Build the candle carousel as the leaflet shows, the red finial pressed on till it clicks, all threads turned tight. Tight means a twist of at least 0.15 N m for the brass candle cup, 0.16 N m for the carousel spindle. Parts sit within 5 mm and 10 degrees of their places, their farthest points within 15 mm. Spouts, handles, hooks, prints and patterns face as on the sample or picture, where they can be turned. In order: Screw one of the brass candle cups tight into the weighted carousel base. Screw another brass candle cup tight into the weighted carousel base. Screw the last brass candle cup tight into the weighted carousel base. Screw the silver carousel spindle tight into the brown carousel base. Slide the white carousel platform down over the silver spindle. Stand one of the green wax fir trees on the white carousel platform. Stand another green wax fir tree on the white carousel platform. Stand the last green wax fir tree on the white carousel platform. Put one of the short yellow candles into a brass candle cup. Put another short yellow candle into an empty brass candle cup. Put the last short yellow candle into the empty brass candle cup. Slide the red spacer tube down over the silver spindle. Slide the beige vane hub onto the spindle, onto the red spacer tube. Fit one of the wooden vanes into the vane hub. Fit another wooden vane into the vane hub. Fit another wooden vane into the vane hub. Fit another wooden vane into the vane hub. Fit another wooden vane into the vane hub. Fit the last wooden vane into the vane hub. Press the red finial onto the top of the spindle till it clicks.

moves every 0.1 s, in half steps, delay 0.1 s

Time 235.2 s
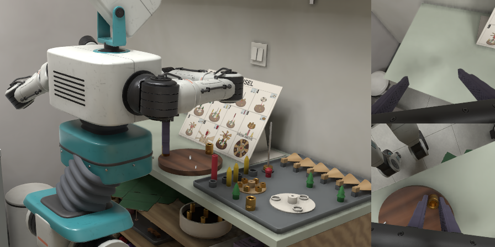C516 R485648665500600500501500600028e533576608 L429619734524587544588500452128e354603684

R500502500500608500500
R500502500500608500500
R500502500500608500500e502502498
R500502500500608500500
R500502500500610500500
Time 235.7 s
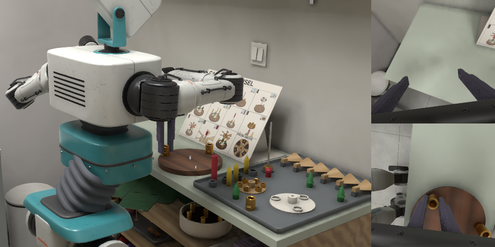C516 R485648665500600500587500550028e533577608 L429619734524587544588500452128e354604684

R500502500500610500500e502502498
R500504500500608500500
R500504500500608500500
R500504500500608500500
R500504500500608500500e500508498
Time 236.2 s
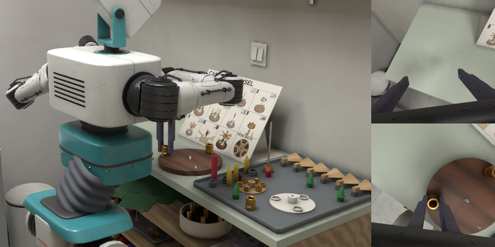C516 R485648665500600500581500442028e533579608 L429619734524587544588500452128e354604684

R500504500500608502500
R500504500500608502500e502506498
R500504500500608500500
R500504500500608500500
R500504500500608500500e500510498
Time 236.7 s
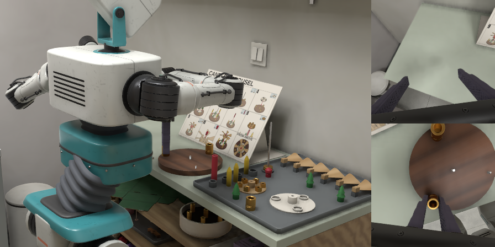C516 R485648665500600500491500400028e533581607 L428619734524587544588500452128e354603684

R500504500500602500500
R500504500500564500500
hold
hold
hold
